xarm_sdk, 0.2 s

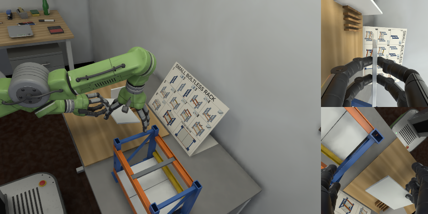R 517 -298 279, -10 8 -99, -73 67 12, 126, tips 18 -74 147, 18 74 147, -18 74 147, -18 -74 146. L 504 -94 192, 94 6 -34, 33 1 94, 1, tips 18 9 146, 18 -9 146, -18 -9 146, -18 9 146. Base. Camera 252 -826 872, 46 60 -65, 85 -51 13
right.set_servo_cartesian([517.2, -297.5, 279.3, 172.9, -0.4, -132.2])
right.set_gripper_position(850)
right.move_thumb(18.5, -74.3, 146.6)
right.move_index(18.4, 73.9, 146.6)
right.move_middle(-18.4, 73.6, 146.6)
right.move_ring(-18.4, -74.1, 146.4)
left.set_servo_cartesian([504.5, -94.1, 192.1, 109.6, -0.3, 93.4])
left.set_gripper_position(10)
left.move_thumb(18.5, 8.6, 146.1)
left.move_index(18.4, -8.8, 146.4)
left.move_middle(-18.4, -8.6, 146.0)
left.move_ring(-18.4, 9.0, 145.7)
base.move(0.0, 0.0, 0.0)

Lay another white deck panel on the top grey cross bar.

right.set_servo_cartesian([524.8, -260.6, 265.8, 170.4, -0.3, -118.5])
right.move_thumb(18.5, -73.4, 146.6)
right.move_index(18.4, 73.6, 146.3)
right.move_middle(-18.4, 74.4, 146.0)
right.move_ring(-18.4, -73.6, 146.2)
left.set_servo_cartesian([490.3, -120.2, 178.6, 105.1, -0.1, 87.7])
left.set_gripper_position(0)
left.move_thumb(18.4, -15.8, 132.0)
left.move_index(18.4, 24.4, 125.2)
left.move_middle(-18.4, 23.5, 126.0)
left.move_ring(-18.4, -22.7, 125.9)
